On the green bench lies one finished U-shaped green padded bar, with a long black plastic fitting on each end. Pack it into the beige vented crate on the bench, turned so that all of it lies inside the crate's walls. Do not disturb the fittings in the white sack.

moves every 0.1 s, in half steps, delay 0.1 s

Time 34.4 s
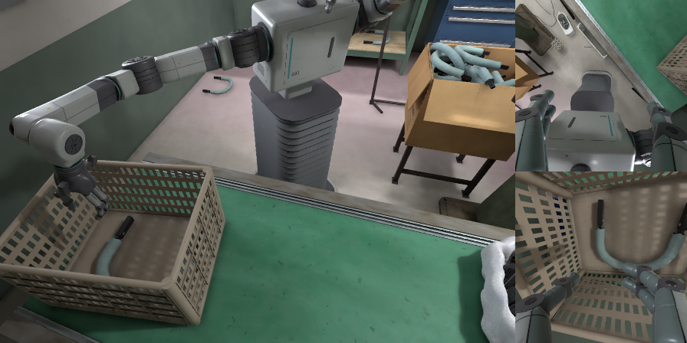C547 R376653361477597492597521486061t500461646i512538647m488538646e404611458 L558568456500600500411500455126t500575645i512426647m488426647e629554500

R519416498497500501500
R513436500497500501500
R508456502497500501500
R505474503
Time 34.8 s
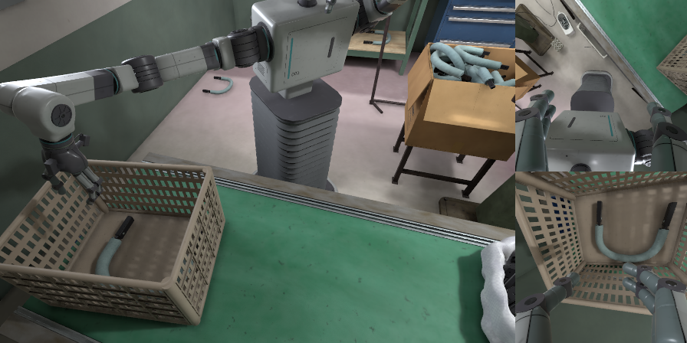C547 R380636361478597489597521485061t500461646i512538647m488538646e405609456 L558568456500600500411500455126t500575645i512426647m488426647e629553500

R503488504
hold
hold
hold
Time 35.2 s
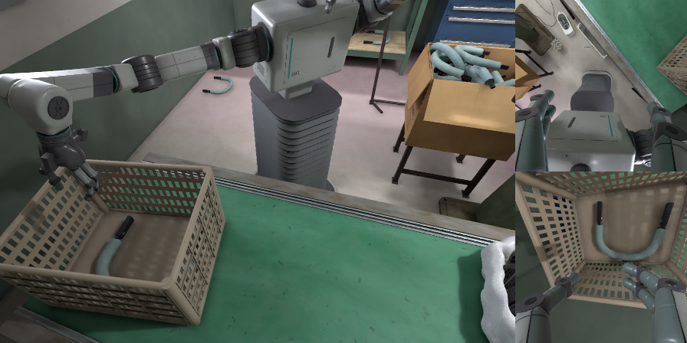C547 R380633360478597489597521485061t500461646i512538647m488538646e405608455 L558568456500600500411500455126t500575645i512426647m488426647e629553500

hold
hold
hold
hold
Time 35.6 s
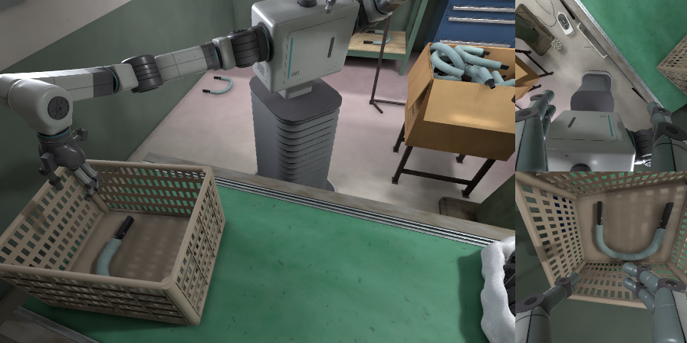C547 R380633360478597489597521485061t500461646i512538647m488538646e405608455 L558568456500600500411500455126t500575645i512426647m488426647e629553500

hold
hold
hold
hold
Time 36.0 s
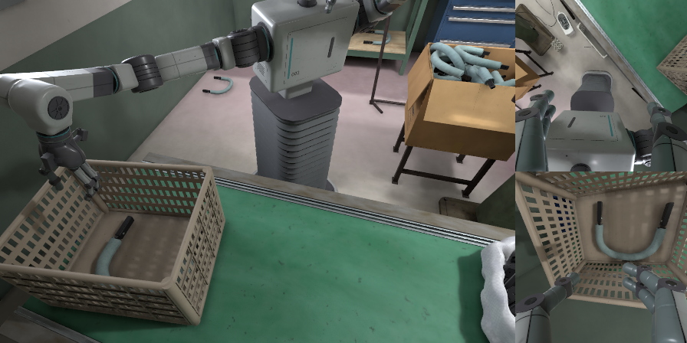C547 R380633360478597489597521485061t500461646i512538647m488538646e405608455 L558568456500600500411500455126t500575645i512426647m488426647e629553500

done
